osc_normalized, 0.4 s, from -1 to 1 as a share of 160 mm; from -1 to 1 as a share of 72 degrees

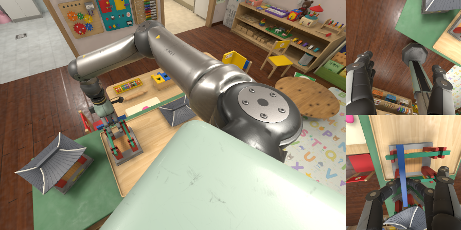R 602 -232 198, -6 3 -100, -91 40 6, 5, tips 0 -13 144, 23 83 144, 0 10 146, -23 82 143. L 405 269 442, 0 0 -100, 0 -100 0, 126, tips 0 76 145, 23 -74 147, 0 -74 147, -23 -74 147. Base. Head -55 53. Camera 98 -60 833, 34 -49 -80, -82 -57 0

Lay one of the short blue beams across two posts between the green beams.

[0.072, -0.031, -0.160, 0.001, 0.008, -0.006, 1.00, 0.000, 0.000, 0.000, 0.000, 0.000, 0.000, 0.000, 0.000, 0.000, 0.000, -0.020, 0.006, -0.003, 0.001, 0.001, 0.000, 0.000, 0.000, -1.00, 0.000, 0.000, 0.000, 0.000, 0.000, 0.000, 0.000, 0.000, 0.000, 0.000, 0.000, 0.000, 0.000, 0.000, 0.000, 0.000, 0.000]
